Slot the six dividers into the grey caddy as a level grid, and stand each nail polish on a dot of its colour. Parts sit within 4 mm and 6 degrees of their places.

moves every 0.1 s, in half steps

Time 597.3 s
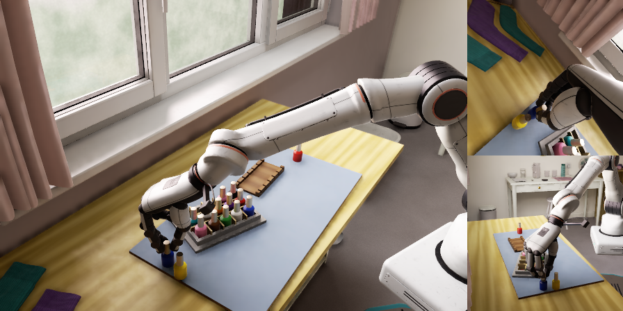C533 R466679427499600500402499519006t521550677i534577679m509577678r486557593l470556584e599580430

Rm500496498
Ri498492497r500500496l501501496
R503496500t502511497m500495498r500500496l501501496
R503480500r499500496
R503460502r499501496l500501497
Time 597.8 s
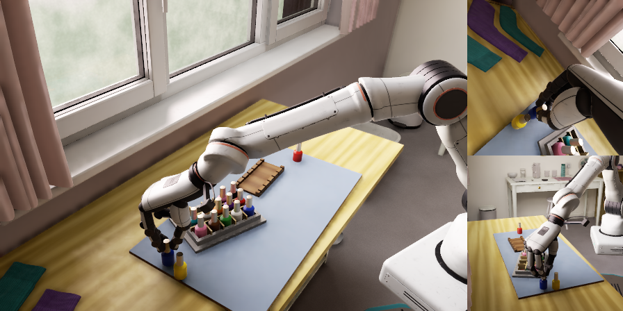C533 R466677427499600500402499519005t520551677i534576679m509577678r486557586l470557577e599580430

R508432513501500498500t502513496m499495498r500501496l500501497
R515418529r500501496l500501497
R526416552501500496500i498492497r500501497l500501497
R534428571503500492500t503514496i498491497m500494498r499501497
R540448583504500491500r499502498l500501498
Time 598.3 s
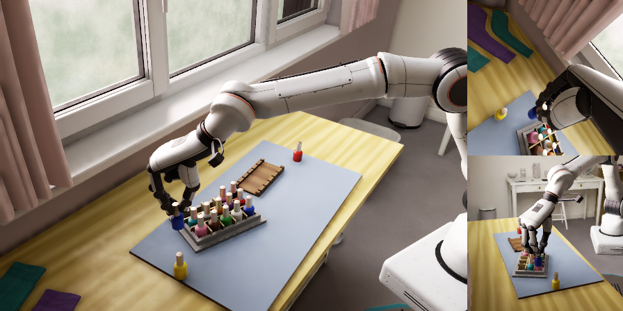C533 R472658440503600502402502519004t521551677i535576679m509577678r486559580l469559573e606575433

R544464591506500492500m500494497
R547478596506500492500r500502499
R547488596506500489500
R546508595506500489500
R542526587506500492500
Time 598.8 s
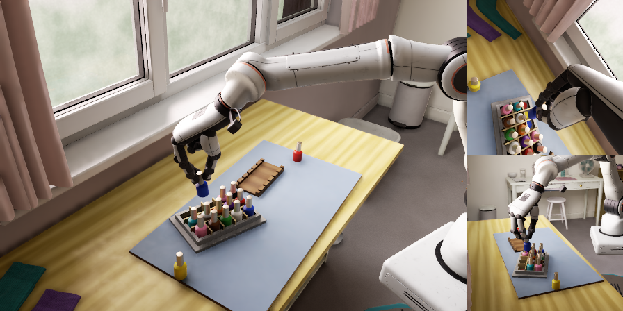C533 R485655466511599507402509519004t521551677i535576679m509577678r486560579l469559572e612572440

R530550563505500494500
R518562536
R509554514
R505534506
R503514500
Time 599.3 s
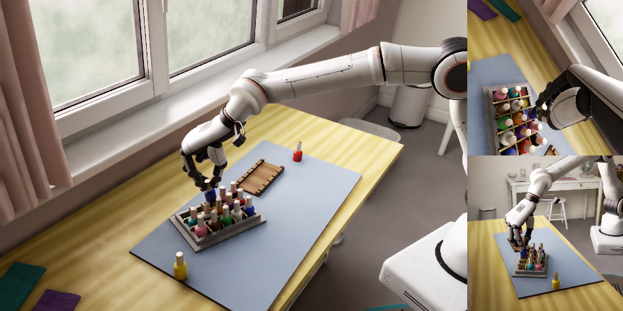C533 R488668473513599508403511519004t521551677i535576679m509577678r486560579l469559572e611572443

R503504500
hold
hold
hold
R501502498
R501506498
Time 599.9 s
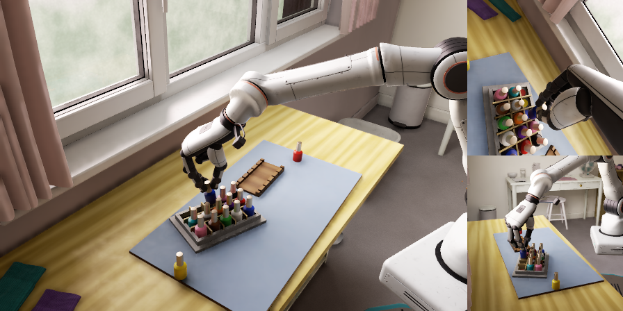C533 R488669473513599509403511519004t521551677i535576679m509577678r486560579l469559572e611573443

R501508498
R500504497502502501500
R501502496499502504500
R506502499494500508500
R512504504493500510500
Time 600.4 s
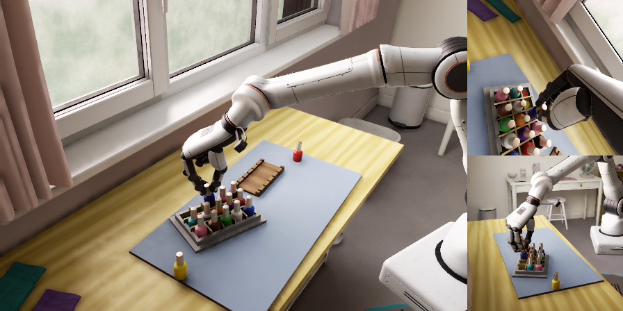C533 R488671473509599506402508520004t521551677i535576679m509577678r486560579l469559572e611572443

R515504504493500510500
R513504502494500511500
R510506503496500509500t503515496
R509508502495500506500
R506508502
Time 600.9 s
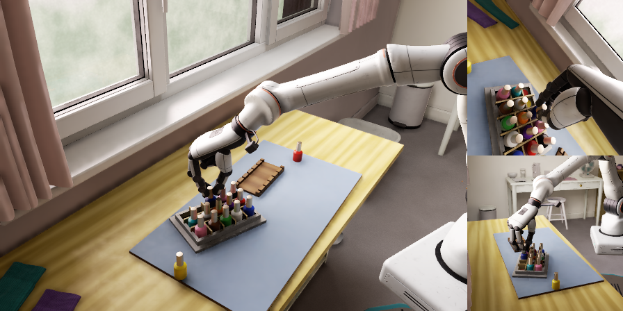C533 R490673473502600502402502519004t521551677i535576679m509577678r486560579l469559572e616570443

R503508502499500502500
R502510501
R503508502499500502500
R503508502
R502508501
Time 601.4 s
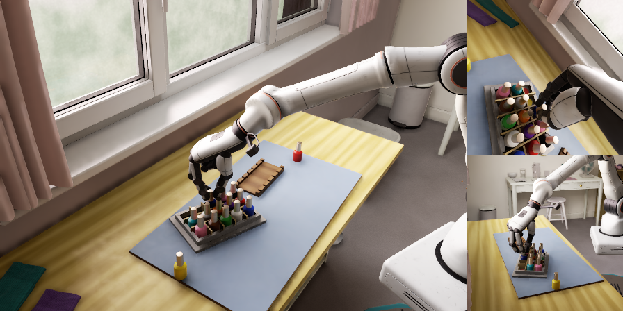C533 R490676474501600501402501519004t521551677i535576679m509577678r486560579l469559572e615571444

hold
hold
hold
R503502500500502500500t502508498i498495498m500497499
R503502500500504500500t501500500i500500501m500499500
R503500500500506500500t500499500i500501500m500501500
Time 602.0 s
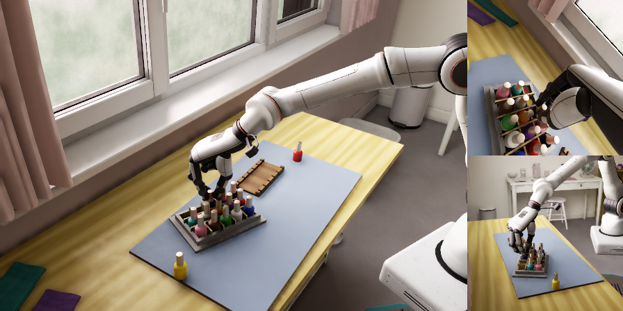C533 R490676474501600501402501521006t521550677i535577680m509577678r486560579l469559572e615571444

R503500500500506500500t500499500i500502500m500502500
Rt500499500i500503499m500503500
R501492498t500498500m500503500
R503480500t500492499i501513500m500510500r500500504l501498504
R501466496t500488499i499517500m500514500r500498505l500498505
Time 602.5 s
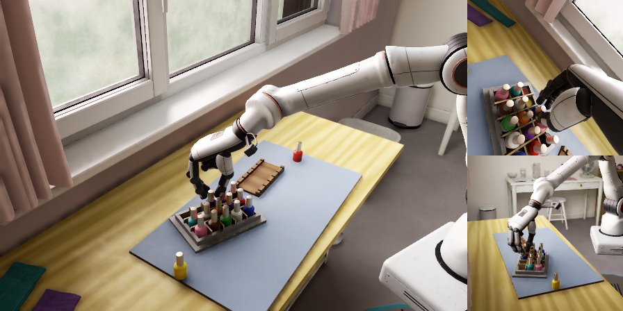C533 R490674474501600501403501523020t521544677i535586679m509585678r486560582l469558574e615570443

R497458478t500491499i499512499r500497510l501498508
R491458453t500497500l501498506
R484470428500498500500r500500505l500500504
R478484413r500500503l500500502
R476492406500498500500r500500503l501500503
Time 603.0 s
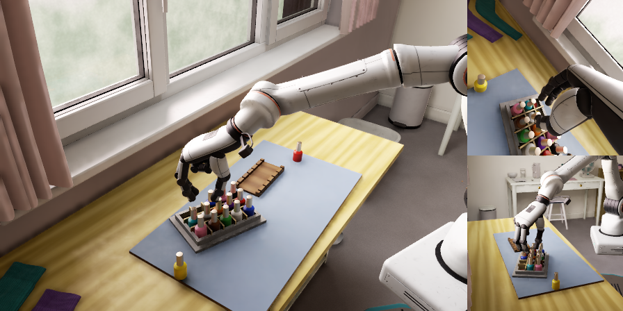C533 R485667457501600501403501523034t521539677i534594678m509594678r486558591l469556582e617569439

R477496405i500499500l501500502
R477498405499498502500r500500502l501500502
R477498405499496502500
R479502406l500499501
R478504410499498502500
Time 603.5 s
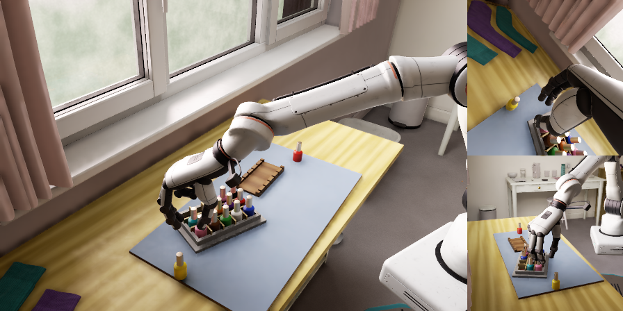C533 R478667431501600501402500521033t521539677i534593678m509594678r486557594l470555585e612571432

R481508423499498502500
R486510436
R491514458
R495514476
R499508492
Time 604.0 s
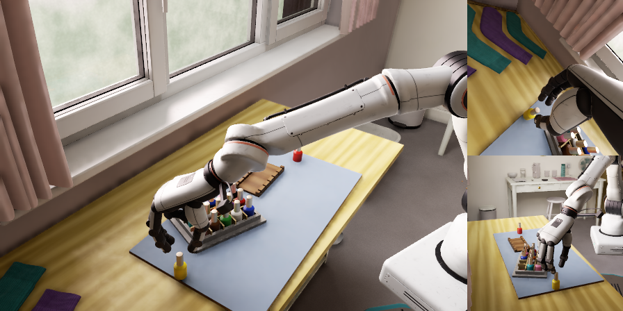C533 R475671418500600501402500520033t521539677i534593678m509594678r486557594l469555585e608574427

hold
hold
R502512501t500503500i500498500m500497500
R502526501500498500500t500505500i500496500m500495500
R502534501t500505500i500495500
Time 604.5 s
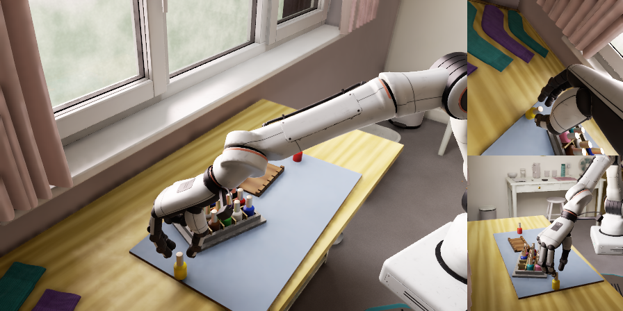C533 R475675418500600501402500519027t521542677i534590678m509590678r486557594l469555585e606575427

R500530500t500504500i500495500m500495500
R503520500t500504500i500495500m500495500
R503510500t500504500i500495500m500495500
Rt500504500i500495500m500495500
R502500501t500504500i499495500m500495500
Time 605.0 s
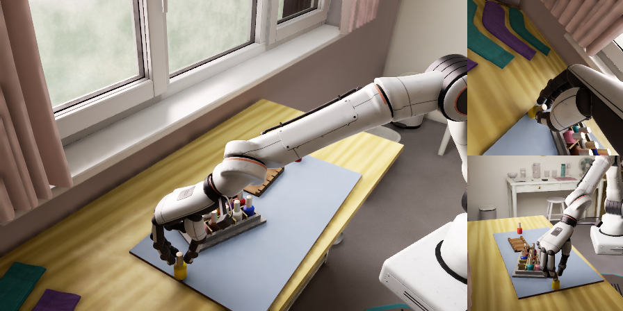C533 R475679418500600501402500519013t521548677i534583678m509582678r486557594l469555585e605576427

Rt500504500i499495500m500495500
Rt500505500i500495500m500495500
Rt500499500i500499500m500495500
Rt500502499i500498499m500499499
Rt501508497i499496498m499498498r500500498l501501498
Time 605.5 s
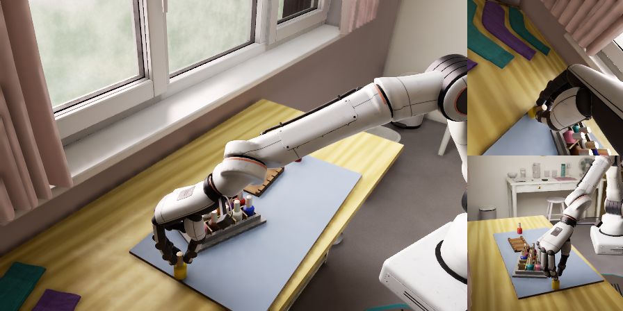C533 R475679418500600501402500519008t521549677i534579678m509578678r486557594l469555585e605576427

Rt501513497i499495499m499497498r500500496l501501496
Rt501511497r500500496
Ri499494498r500500496l501501496
R503496500i498493497r500500496l501501496
R503482500r500500496
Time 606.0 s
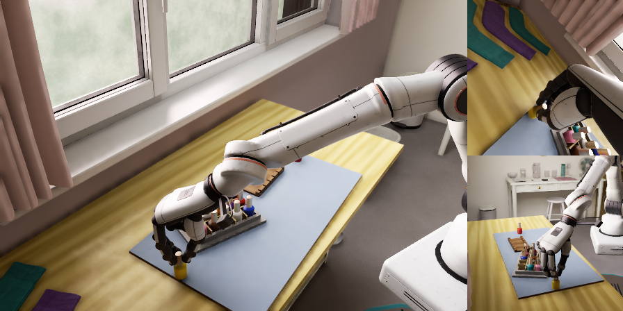C533 R475679418500600501402500519005t521552676i534579678m508577677r486557587l470557578e605576427

R502464501r500501496l500501497
R501440508t501510497m500496498r499501496l500501497
R504424518r499501496l500501497
R506414535501500498500t501511497i498492497r499501496l500501497
R507422553502500494500l500501497
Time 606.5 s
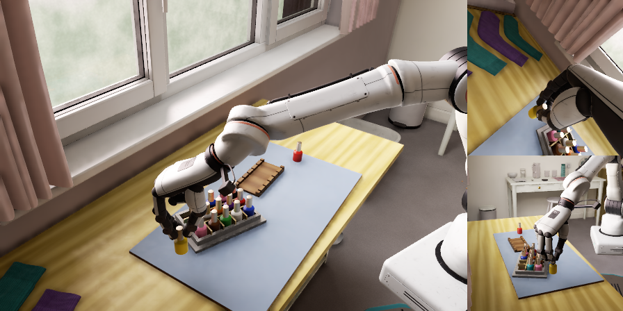C533 R476661424501600501402500519004t521552676i534579678m509577677r486559581l469559574e610573428

R509440574503500492500t502512496m500496498r500502498
R509460587503500492500
R511476594505500494500r500502499
R512488597506500492500
R511496598506500492500
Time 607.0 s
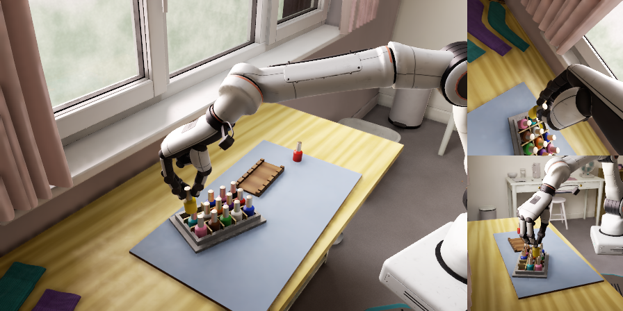C533 R478653448508600505402507519004t521553676i534580678m509577677r486561580l469559572e610572435

R509502597506500492500
R511518588506500492500
R510534573505500494500
R505550546
R504558521
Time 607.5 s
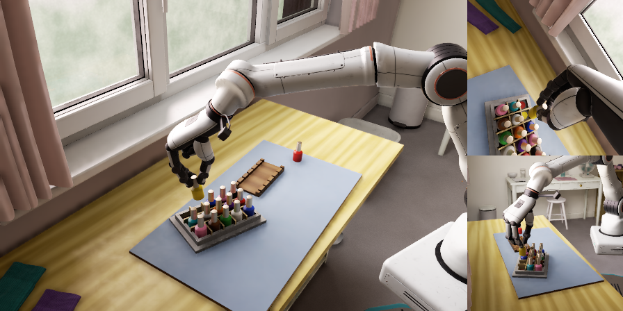C533 R480662467513599508403511519004t521553676i534580678m509577677r486561580l469559572e606575441

R504548505
R503530500
R503512500
hold
hold
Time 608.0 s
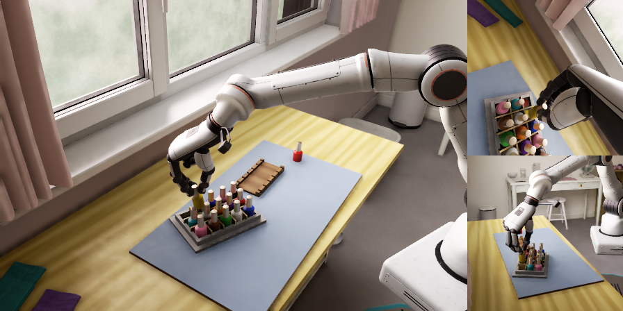C533 R480669468513599509403511519004t521553676i534580678m509577677r486561580l469559572e605576442

hold
hold
R501502498
R504506498
R502508497
R500504497
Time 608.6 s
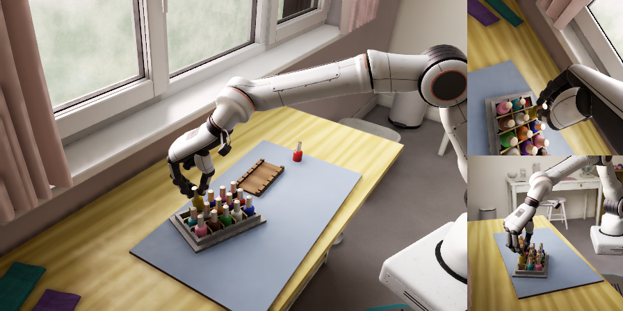C533 R480670467513599509403511519004t521553676i534580678m509577677r486561580l469559572e605576442

R501502498498500503500
R507502500496500509500
R512504504494500511500
R513506502493500510500t501512497i498491497
R512504501493500510500
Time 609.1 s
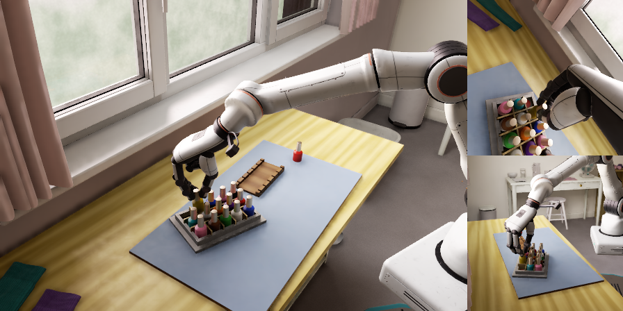C533 R482672468506600504402505519004t521553676i534579678m509577677r486561580l469559572e608574442

R512504501494502508500
R510506503495502506500
R506508502
R503510502
R502510501499500502500
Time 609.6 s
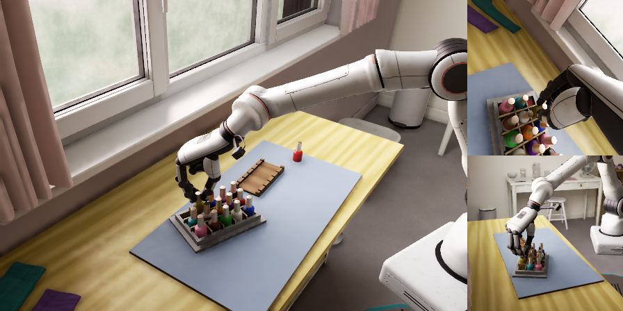C533 R483675468502600501402502520004t521553676i534579678m509577677r486561580l469559572e610573443

R502510501
R503508500
R503508500
hold
hold
Rt501511496m500497499
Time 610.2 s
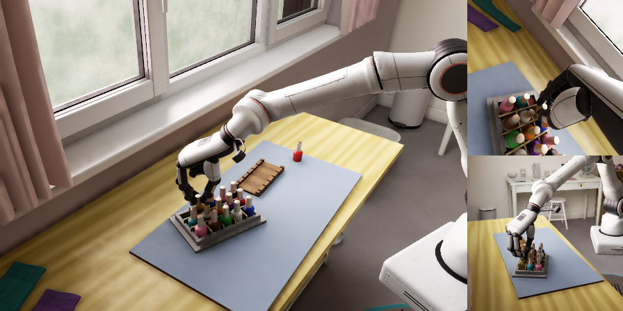C533 R483677468501600501402501520004t521553676i534579678m509577677r486561580l469559572e610573443

R503500500502502501500t501505498i499496498m500498499
R503500500502504501500t500499500i500501500m500500499
R503498500500504500500m500501500
R503498500500504500500t500499500i500502500m500502500
R503496500500504500500t500498500i500502500m500503500
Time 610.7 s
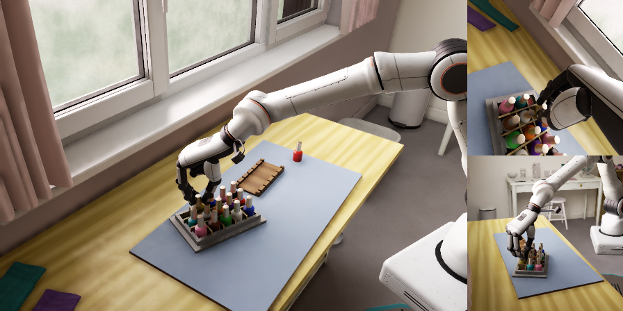C533 R483677468501600501403501523008t521551677i534581678m509578677r486561580l469559572e610573443

R503492500t500497500i500503500m500504500
R502478501t500491500i500509500m500512501r500497504l500499502
R505464504t501490500i500511500m500513501r500497509l501497508
R523456520r500497509l501498506
R543458540r500499503l501497505
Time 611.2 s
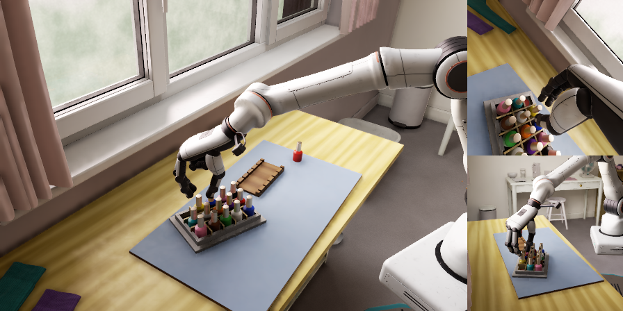C533 R484671470501600501403501524031t521540677i534593678m509592678r486557588l469557578e613572443

R561470559499498502500t500499500r500500503l501498504
R572484570r500500503
R577494574
R577496574r500500503l500500502
R577498574r500500503l500501502
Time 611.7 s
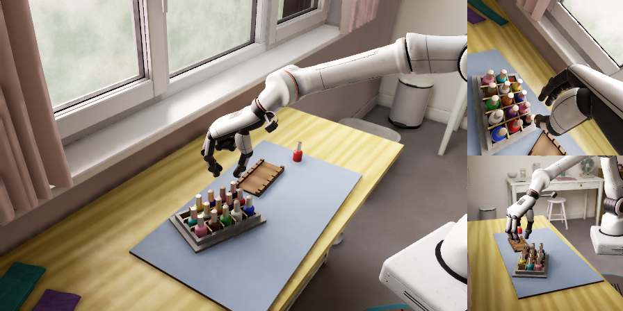C533 R503667488500600501403499523033t521539677i534594678m509593678r486557592l470555583e626566445

R574498574500498497500
R576500575
R577500574
R576500575
R577500574500498500500
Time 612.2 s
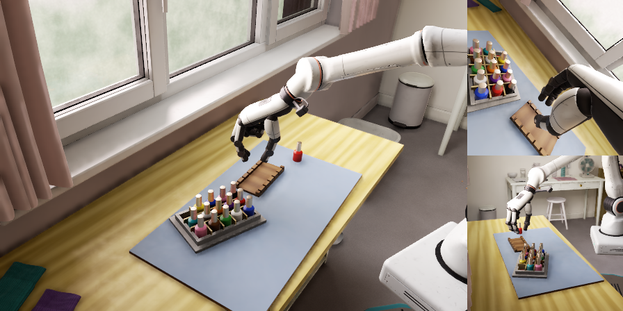C533 R523667508500600500402500522033t521539677i534594678m509593678r486557594l470555584e634564448

R576500575
R577500574
R577502574
R576504575
R574504574501498498500
